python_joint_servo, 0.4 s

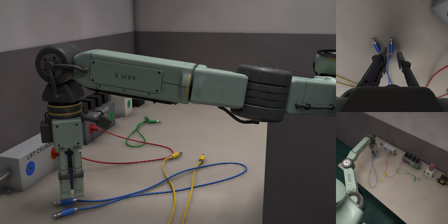R joints -64 100 88 59 82 97 151, 768 362 42, 0 0 -100, 55 -84 0, 26. Torso joints 577. Base. Camera 408 936 380, 26 -93 -28, -96 -27 0
arm.servo_j([-1.111, 1.744, 1.531, 1.027, 1.439, 1.693, 2.636])
arm.gripper.move(0.026)
torso.move(0.577)
base.move(0.000, 0.000, 0.000)

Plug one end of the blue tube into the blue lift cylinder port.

arm.servo_j([-1.123, 1.717, 1.547, 1.059, 1.458, 1.663, 2.627])
